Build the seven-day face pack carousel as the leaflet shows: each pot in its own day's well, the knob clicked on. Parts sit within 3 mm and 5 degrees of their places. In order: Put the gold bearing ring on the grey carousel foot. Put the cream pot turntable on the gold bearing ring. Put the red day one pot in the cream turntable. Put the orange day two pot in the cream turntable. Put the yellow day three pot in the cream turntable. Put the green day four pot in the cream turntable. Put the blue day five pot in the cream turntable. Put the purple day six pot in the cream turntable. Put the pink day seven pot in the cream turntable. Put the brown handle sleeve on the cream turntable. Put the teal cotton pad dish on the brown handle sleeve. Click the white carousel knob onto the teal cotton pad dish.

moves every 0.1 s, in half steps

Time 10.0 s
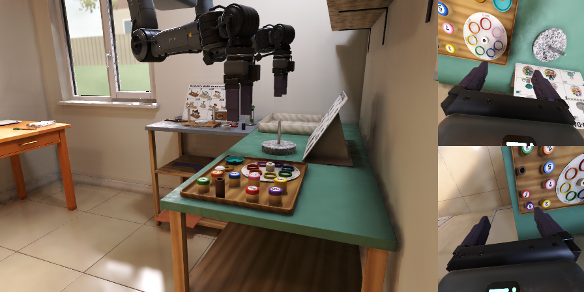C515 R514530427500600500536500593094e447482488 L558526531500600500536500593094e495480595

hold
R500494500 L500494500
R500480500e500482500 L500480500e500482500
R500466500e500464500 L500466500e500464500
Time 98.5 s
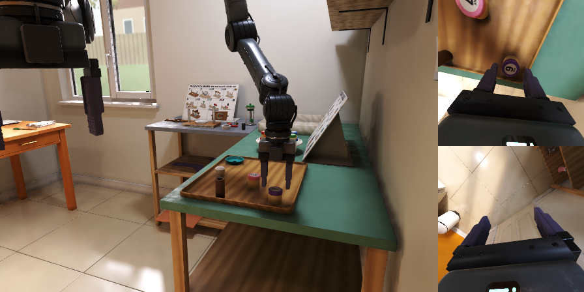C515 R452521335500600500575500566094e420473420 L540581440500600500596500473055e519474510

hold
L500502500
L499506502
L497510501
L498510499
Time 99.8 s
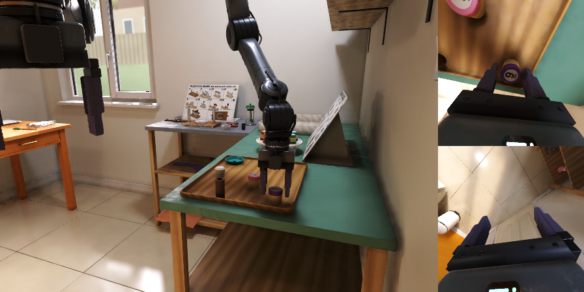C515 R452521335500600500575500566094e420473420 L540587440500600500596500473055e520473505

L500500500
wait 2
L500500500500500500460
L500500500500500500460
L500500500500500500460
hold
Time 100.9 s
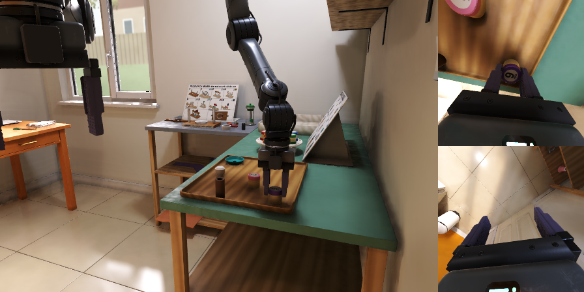C515 R452521335500600500575500566094e420473420 L540587440500600500596500473039e520473505

L502446510
L513432534
L523432561500498500500
L531444584500496500500
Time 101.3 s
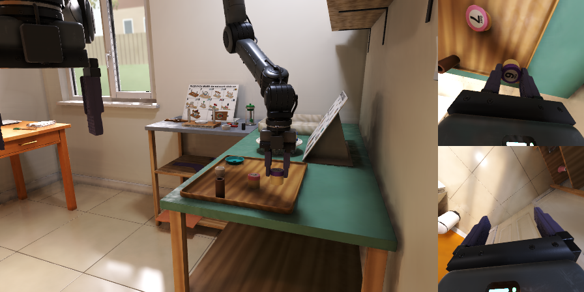C515 R452521335500600500575500566094e420473420 L542573447500600500597500474039e517474521

L534458596
L536470601500496500500
L537478604
L537480604502496501500e467486560
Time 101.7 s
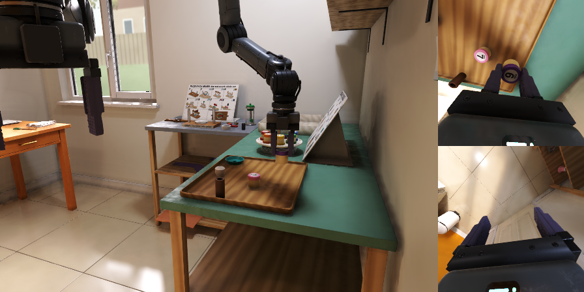C515 R452521335500600500575500566094e420473420 L548566465500600500597499476039e511472539

L538480602
L536482601500496500500
L537482604
L535482603500496500500
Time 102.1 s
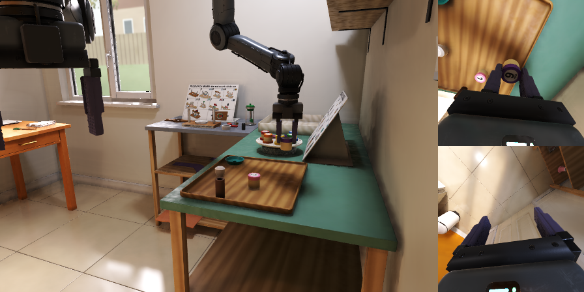C515 R452521335500600500575500566094e420473420 L557561491500600500598500479039e505468550

L536480601
L536480601500496500500
L536480601
L535482603502496501500e498486525
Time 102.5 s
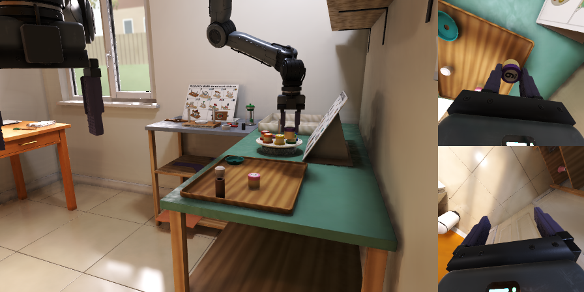C515 R452521335500600500575500566094e420473420 L565557514500600499598499481039e502465557

L533482602502496501500
L529480603500496500500
L528480604500496500500
L525480605
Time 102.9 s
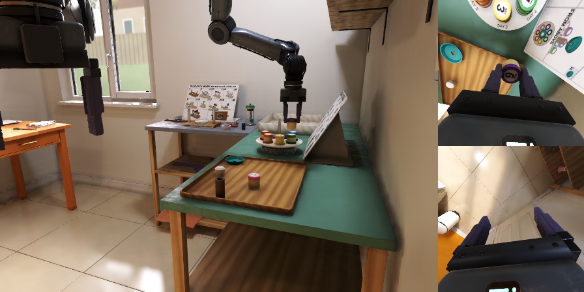C515 R452521335500600500575500566094e420473420 L571553534500600500599500484039e503460564

L521480606502496501500
L516480608e504474535
L511482608500496500500e502474534
L507484608e504470535
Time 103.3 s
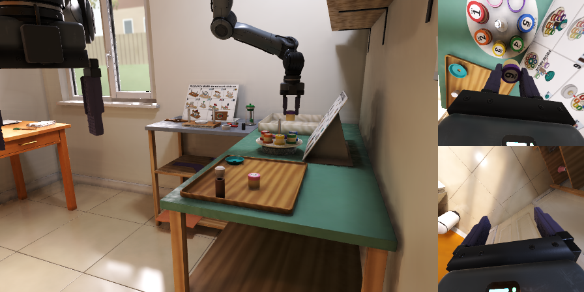C515 R452521335500600500575500566094e420473420 L575548560500600500599500487039e505455573

L508488609500496500500e510470533
L507500606e515474526
L504516598503498499500
L504538579503498499500
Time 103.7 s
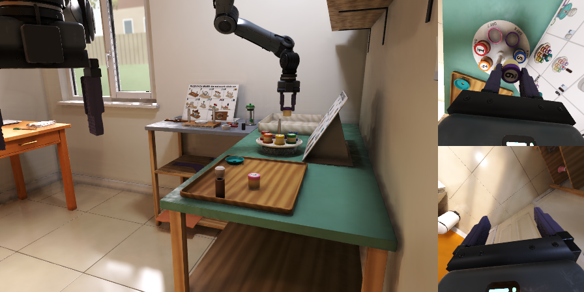C515 R452521335500600500575500566094e420473420 L576548583500600500599500489039e508449579

L502552555
L501554531500498500500
L500548515
L502534505
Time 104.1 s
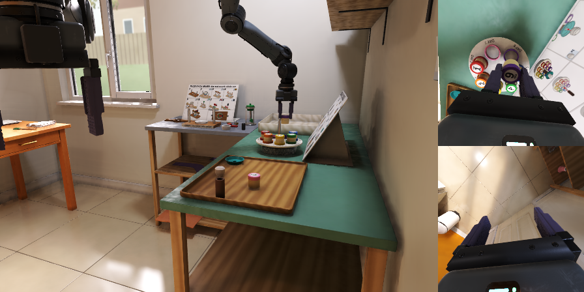C515 R452521335500600500575500566094e420473420 L577560592500600500600500490039e515450577

L500520500
L501510498
hold
hold
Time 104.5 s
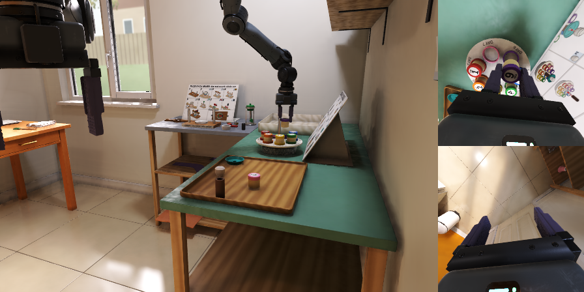C515 R452521335500600500575500566094e420473420 L576563592500600500600500490039e517451576

hold
hold
L499522502
L499544502
L501550498
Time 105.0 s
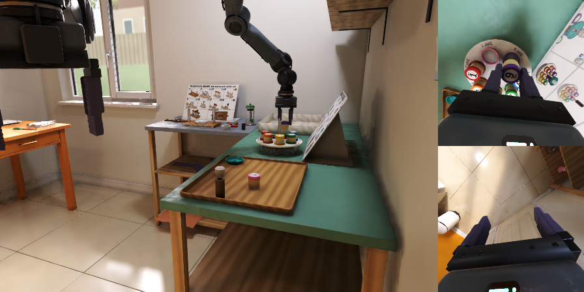C515 R452521335500600500575500566094e420473420 L576567592500600500600500490039e520452574

L501546498
L500536500
L500524500
L499512502
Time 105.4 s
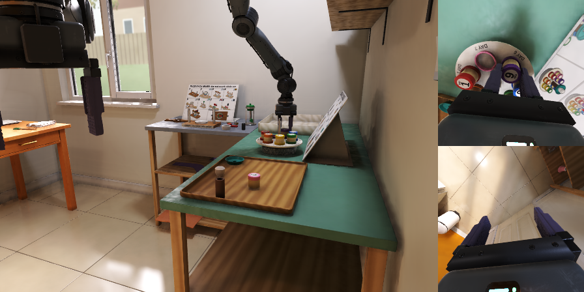C515 R452521335500600500575500566094e420473420 L577575592500600500600500490039e527454569

hold
L500500500
hold
L500500500500500500510
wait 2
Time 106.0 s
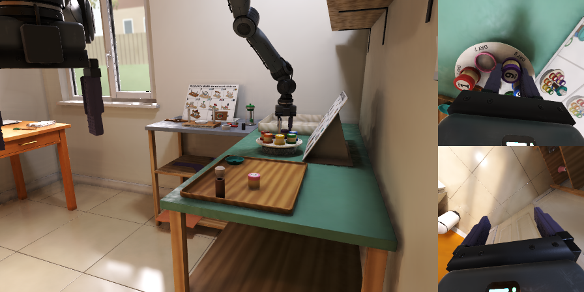C515 R452521335500600500575500566094e420473420 L576576592500600500600500490039e528454568

hold
hold
hold
L500496500
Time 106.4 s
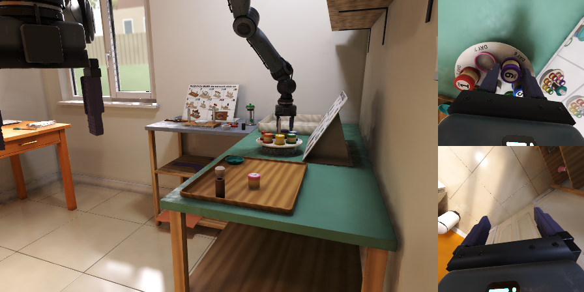C515 R452521335500600500575500566094e420473420 L576576592500600500600500490049e528454568

L501478498
L498454499
L495430498e437484538
L493416490500502500503e432480535
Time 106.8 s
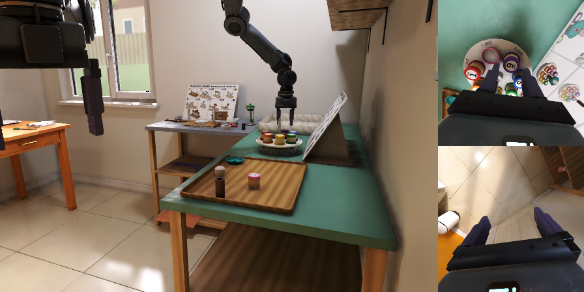C515 R452521335500600500575500566094e420473420 L576564591500600501600500490049e518452574

L482416472498504499500e427480531
L466426454498508499500e425484521
L451454434499512502500e427494507
L444482420499512502500
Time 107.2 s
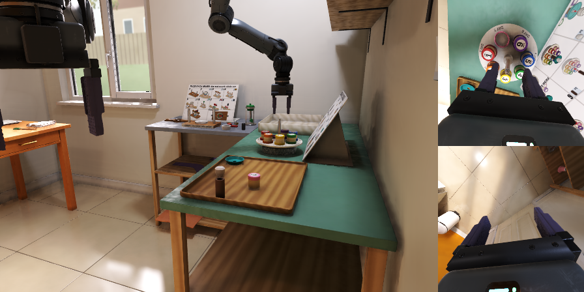C515 R452521335500600500575500566094e420473420 L568551580500600501599500483052e502449579

L441506412499512502500
L441520410500514500504
L447524408498514499500
L451524408498514499500e459514473
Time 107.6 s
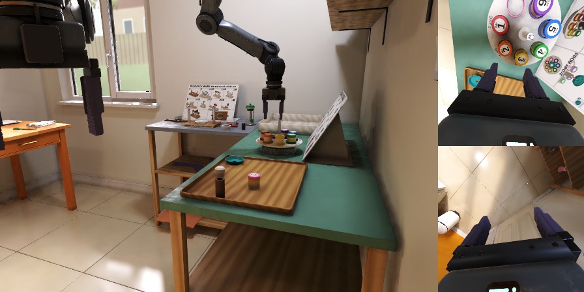C515 R452521335500600500575500566094e420473420 L556554560500600500596500474056e490450575

L457522409500514500500e467514472
L459524405500514500500e476514476
L464524403500514500500e484514477
L464522403500514500500e490516478
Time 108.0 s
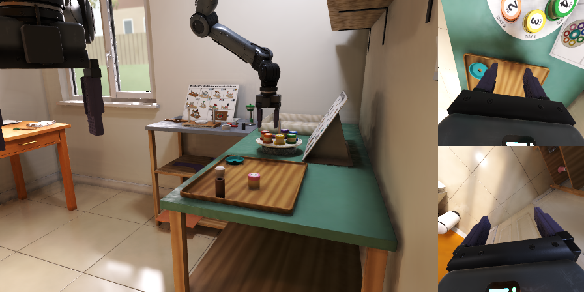C515 R452521335500600500575500566094e420473420 L547560540500600501593500463056e484453570

L469522403498514499500e498516479
L471522402498514499500e505518478
L472522400500514500500
L472524400500514500500
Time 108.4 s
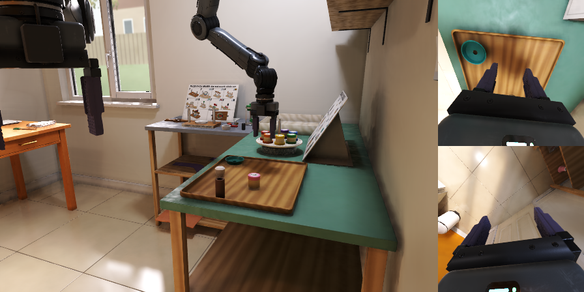C515 R452521335500600500575500566094e420473420 L541565518500600500589500454056e486457565

L471524402500514500500
L473522403500514500500
L473522403500514500500
L471522402500514500500
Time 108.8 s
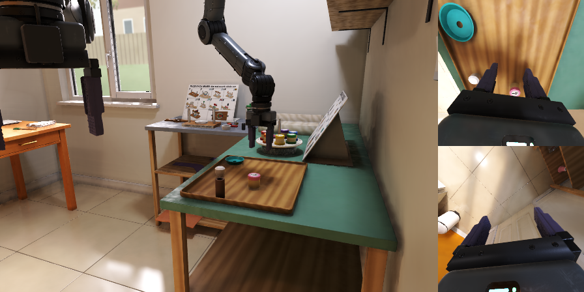C515 R452521335500600500575500566094e420473420 L535570496500600501583500444056e493463558

L472524405500514500500
L475524408500512500500
L478524418498512499500
L480526427497510501500e515520446
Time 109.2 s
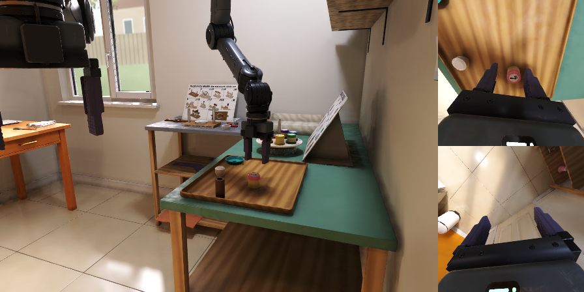C515 R452521335500600500575500566094e420473420 L530576477501600500577500437056e501469547

L485526445499508502500e509518449
L488522458500506500500
L494520475
L496516489
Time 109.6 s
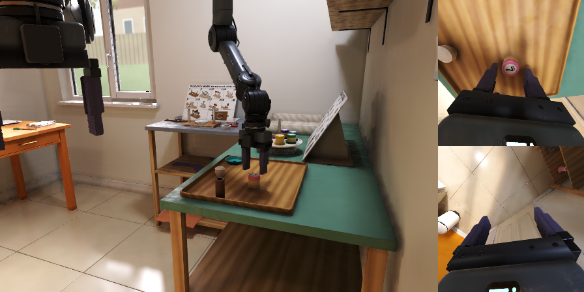C515 R452521335500600500575500566094e420473420 L528581469500600500575500434056e503472538

L497508497
L501502498
hold
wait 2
L499502502
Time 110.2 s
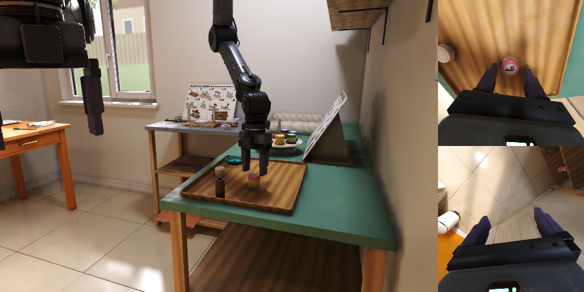C515 R452521335500600500575500566094e420473420 L528581468500600500575500434056e503472537

L499506502
L499510502
L500512500
L500512500
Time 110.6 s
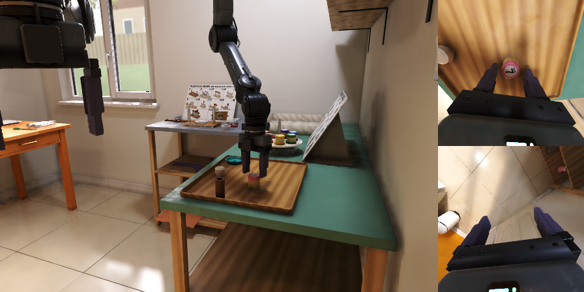C515 R452521335500600500575500566094e420473420 L528583469500600500575500434056e504473536

L500510500
L500510500
L500510500
L500512500
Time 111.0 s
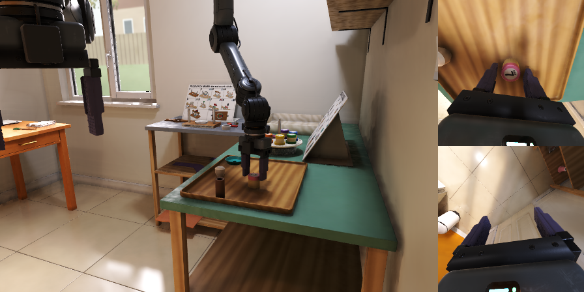C515 R452521335500600500575500566094e420473420 L528586469500600500575500434056e504473535

L501512498
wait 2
L499500502
hold
L500500500500500500460
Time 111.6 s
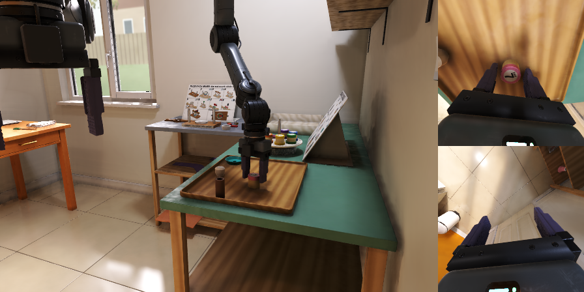C515 R452521335500600500575500566094e420473420 L528587469500600500575500434056e505473534

L500500500500500500460
L500500500500500500460
hold
hold
L500500500500500500460
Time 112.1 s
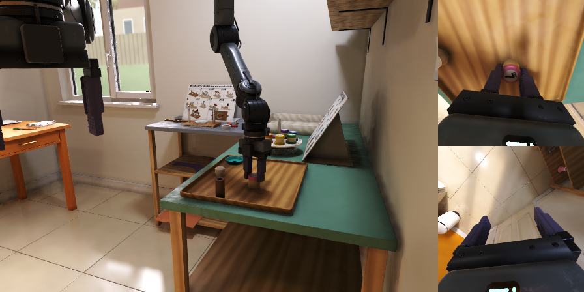C515 R452521335500600500575500566094e420473420 L528587469500600500575500434039e505473534

L500498500
L500480500
L499454502
L504430515500502500500
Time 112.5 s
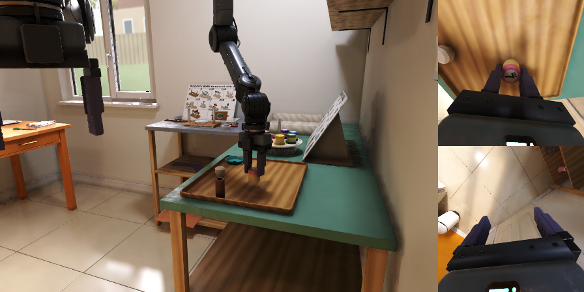C515 R452521335500600500575500566094e420473420 L527580469500600500575500434039e504472537

L510414533
L518418558500502500500
L522432578502504501500e460468570
L527452593
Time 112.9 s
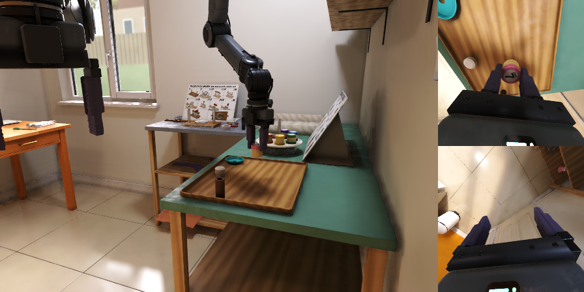C515 R452521335500600500575500566094e420473420 L531563483500600500573500432039e498467552

L528466600500504500500
L532474606500504500500
L532480606500504500500
L531482603500504500500
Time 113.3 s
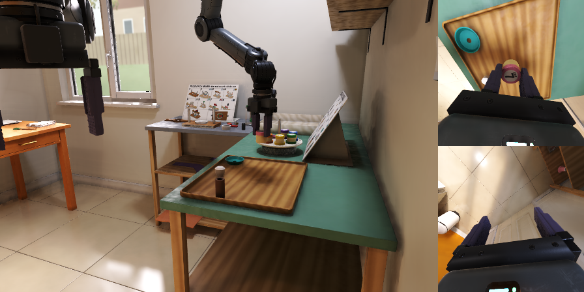C515 R452521335500600500575500566094e420473420 L538558506500600500571500430039e489459563

L530482605500504500500e477472531
L530482605500504500500e483472529
L528482604502504501500e494472532
L531482603502504501500e504472535
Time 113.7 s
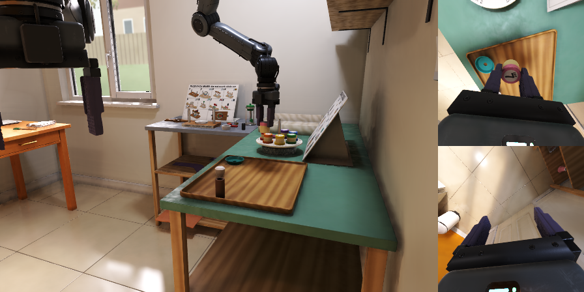C515 R452521335500600500575500566094e420473420 L543554526500600500569500428039e486453571

L532482604500504500500e510470537
L530482605500504500500e512468538
L530482605500504500500e514466537
L531482603500504500500e518466534
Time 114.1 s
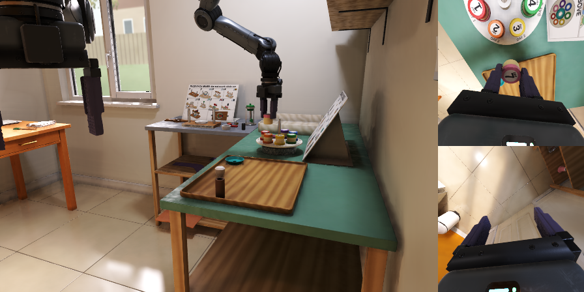C515 R452521335500600500575500566094e420473420 L551550552500600500567500426039e488446579

L530482605502504501500
L530482605502504501500
L530486605500504500500
L531498603500504500500
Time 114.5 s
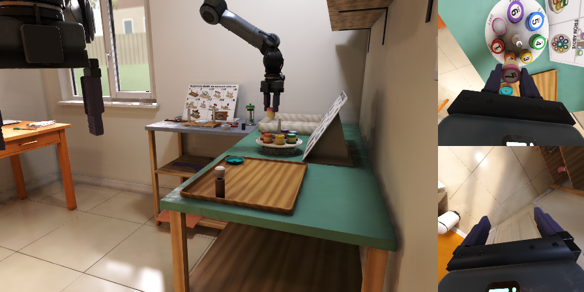C515 R452521335500600500575500566094e420473420 L557547575500600500564500423039e494438586

L530510601501504498500e534488513
L525528586501504498500e536504503
L518548563
L512554538
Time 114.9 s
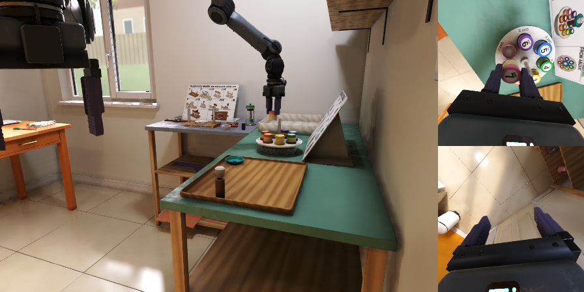C515 R452521335500600500575500566094e420473420 L562553591500600499562500422039e502438587

L506550520
L500540509
L501526503
L500514500
